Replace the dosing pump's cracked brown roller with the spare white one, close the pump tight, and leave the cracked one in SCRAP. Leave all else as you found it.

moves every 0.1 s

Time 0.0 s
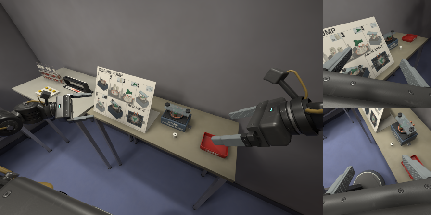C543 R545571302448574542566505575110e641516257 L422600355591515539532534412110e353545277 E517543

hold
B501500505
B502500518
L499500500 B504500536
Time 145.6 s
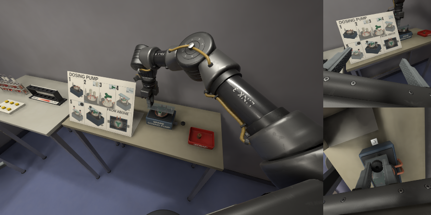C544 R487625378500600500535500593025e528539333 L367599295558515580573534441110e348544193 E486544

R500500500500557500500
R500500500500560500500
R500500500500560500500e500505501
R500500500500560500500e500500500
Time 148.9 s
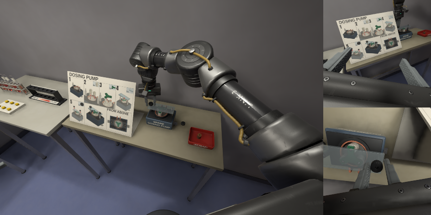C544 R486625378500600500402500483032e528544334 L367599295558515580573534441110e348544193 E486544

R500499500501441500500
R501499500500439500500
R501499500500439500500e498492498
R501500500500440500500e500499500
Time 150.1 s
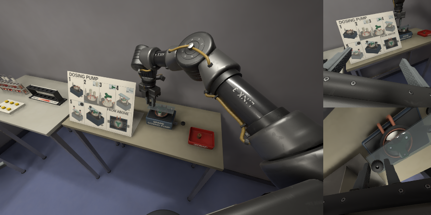C544 R486625378500600500585500447032e528538333 L367599295558515580573534441110e348544193 E486544

R500499500500439500500e500500500
R500500500500440500500e500501500
R500501500500439500500e500501500
R500500500500439500500e501499500
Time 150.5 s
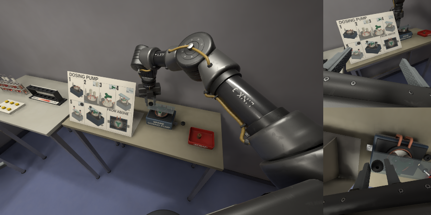C544 R487625378500600500597500525032e528539333 L367599295558515580573534441110e348544193 E486544

R500500500500439500500e501499500
R500499500500440500500e501499500
R500500500500439500500e500501500
R500500500500452500500
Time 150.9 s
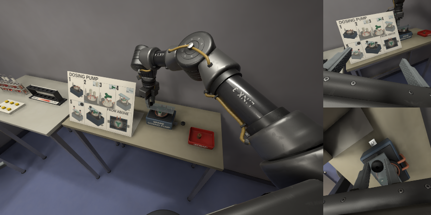C544 R486625378500600500548500588032e528538333 L367599295558515580573534441110e348544193 E486544

R500500500500473500500e502502501
R501500500500491500500
R501500500
R501500500500500500481
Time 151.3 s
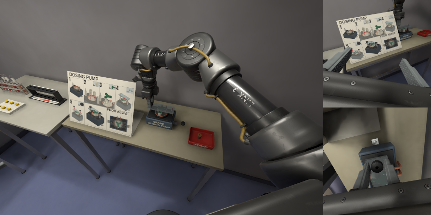C544 R487625379500600500526500597032e528539333 L367599295558515580573534441110e348544193 E486544

hold
hold
hold
R500500500500512500500
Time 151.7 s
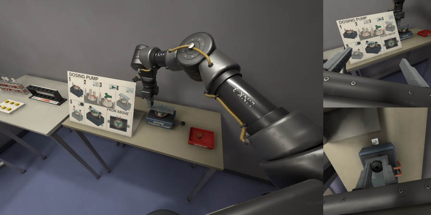C544 R487625378500600500526500597024e528539333 L367599295558515580573534441110e348544193 E486544

R500500500500534500500
R500500500500552500500
R500500500500559500500
R500500500500561500500e500505501
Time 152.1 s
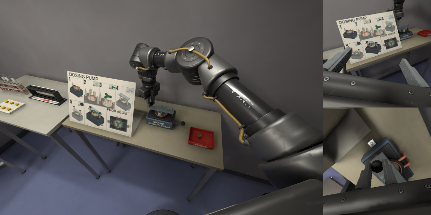C544 R487625378500600500574500567024e527542333 L367599295558515580573534441110e348544193 E486544

R500500500500561501500
R500500500500560501500e501498500
R500500500500560500500
R500500500500561500500e501498500
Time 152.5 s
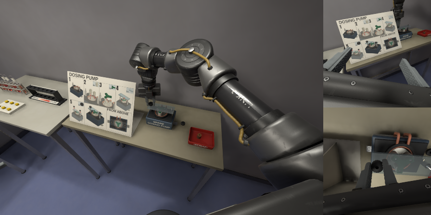C544 R487625379500600500600500503024e527543334 L367599295558515580573534441110e348544193 E486544

R500500500500562500500e500500500
R500500500500561500500e501497500
R499500500500560500500e500499500
R499500500500560500500e500500500
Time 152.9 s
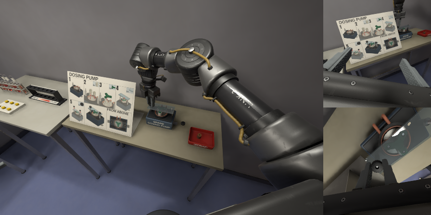C544 R487625379500600500571500429024e528543334 L367599295558515580573534441110e348544193 E486544

R499500500500560500500e500500500
R499500500500561500500
R499500500500560500500e502500501
R499500500500560500500e501497500
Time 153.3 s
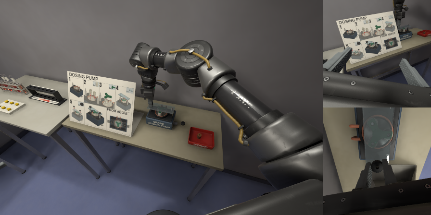C544 R487625378500600500497500400024e527543334 L367599295558515580573534441110e348544193 E486544

R499500500500560500500
R499500500501561500500e502501501
R499500500501561500500e503498501
R499500500500561500500
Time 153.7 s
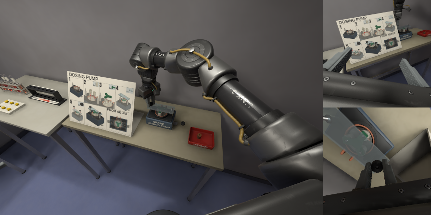C544 R487625378500600500420500440024e528543334 L367599295558515580573534441110e348544193 E486544

R499500500500560500500e499503500
R499500500500548500500
R500500500500527500500
hold
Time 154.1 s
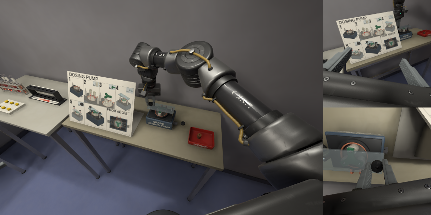C544 R486625378500600500400500499024e527544334 L367599295558515580573534441110e348544193 E486544

hold
hold
R500500500500500500510
R500500500500500500508
hold
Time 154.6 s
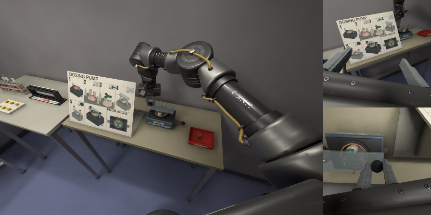C544 R486625378500600500400500500031e528544334 L367599295558515580573534441110e348544193 E486544

R500500500
R500500500500488500500
R500499500500466500500
R500499500501448500500
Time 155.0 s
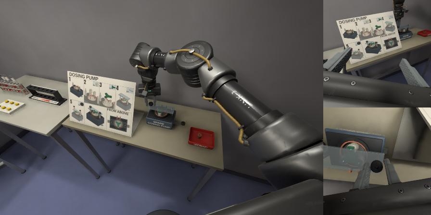C544 R486625378500600500401500483032e528543334 L367599295558515580573534441110e348544193 E486544

R500499500501440500500e501484498
R501500500500440500500
R501500500500440500500e501492499
R501500500500440500500e500499500
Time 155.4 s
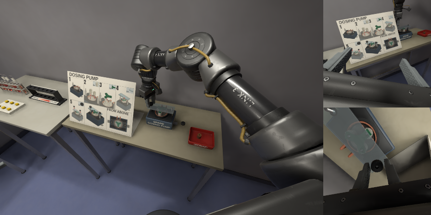C544 R487625379500600500443500417032e528539333 L367599295558515580573534441110e348544193 E486544

R500500500500439500500
R500500500500440500500e498498499
R500499500500440500500e500500500
R500500500500439500500e499502500
